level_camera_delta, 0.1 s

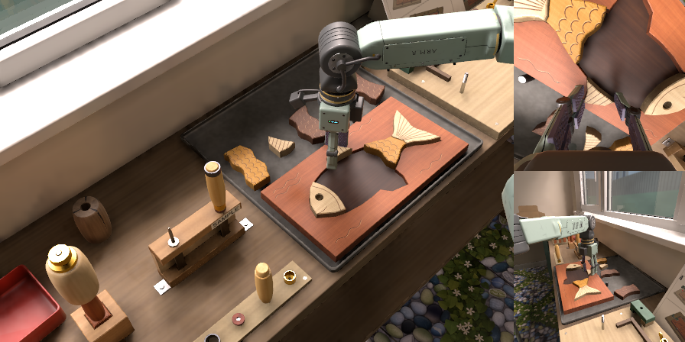R 96 831 748, 0 100 0, -23 0 -97, 50. Base. Camera 876, -5 76 65, 100 7 0

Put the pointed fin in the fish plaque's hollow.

R500500500500500500540 B500500500
